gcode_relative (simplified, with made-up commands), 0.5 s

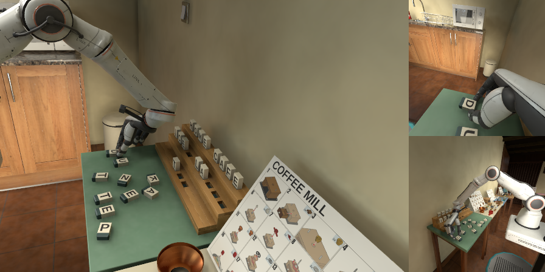R 534 289 23, -46 8 -89, 10 99 3, 12, tips 22 42 177, 22 89 179, 9 62 105, -14 57 93, -30 56 84. Base. Camera 423 -747 620, 36 81 -46, 93 -36 8

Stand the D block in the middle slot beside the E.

G91 G1 X10.1 Y-8.4 Z16.7 A-0.1 B-5.2 C0.2 S0.0
M100 (thumb) 0.2 -2.4 0.9
M100 (index) -0.4 2.4 0.9
M100 (middle) 0.1 0.0 -5.4
M100 (ring) 0.1 -0.2 -4.9
M100 (little) 0.2 1.7 -5.0
